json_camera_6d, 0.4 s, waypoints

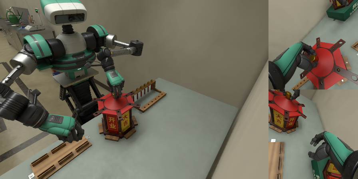R -242 185 543, 1 82 57, 97 -14 18, 28, tips 15 25 124, 24 68 125, 6 68 125, -10 40 66, -21 40 60. L -106 31 778, 2 83 55, -59 -43 68, 20, tips 14 -28 124, 24 -64 125, 6 -64 125, -10 -43 56, -22 -42 51. Base. Camera 689, -1 -83 -55
{"right": {"position": [-0.242, 0.185, 0.543], "rotation": [-0.227, -0.552, 0.802, 0.974, -0.139, 0.180], "gripper": 0.028, "thumb": [0.015, 0.025, 0.124], "index": [0.024, 0.068, 0.125], "middle": [0.006, 0.068, 0.125], "ring": [-0.010, 0.040, 0.066], "little": [-0.021, 0.040, 0.060]}, "left": {"position": [-0.106, 0.031, 0.778], "rotation": [-0.805, 0.342, -0.485, -0.593, -0.432, 0.680], "gripper": 0.020, "thumb": [0.014, -0.028, 0.124], "index": [0.024, -0.064, 0.125], "middle": [0.006, -0.064, 0.125], "ring": [-0.010, -0.043, 0.056], "little": [-0.022, -0.042, 0.051]}, "base": [0.000, 0.000, 0.000]}

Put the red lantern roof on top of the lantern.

{"right": {"position": [-0.242, 0.185, 0.543], "rotation": [-0.227, -0.552, 0.803, 0.974, -0.139, 0.180], "gripper": 0.028, "thumb": [0.015, 0.025, 0.124], "index": [0.024, 0.068, 0.125], "middle": [0.006, 0.068, 0.125], "ring": [-0.010, 0.040, 0.066], "little": [-0.021, 0.040, 0.060]}, "left": {"position": [-0.107, 0.035, 0.781], "rotation": [-0.800, 0.346, -0.490, -0.599, -0.429, 0.676], "gripper": 0.005, "thumb": [0.016, -0.047, 0.119], "index": [0.022, -0.052, 0.122], "middle": [0.006, -0.057, 0.122], "ring": [-0.011, -0.043, 0.055], "little": [-0.021, -0.041, 0.051]}, "base": [0.000, 0.000, 0.000]}
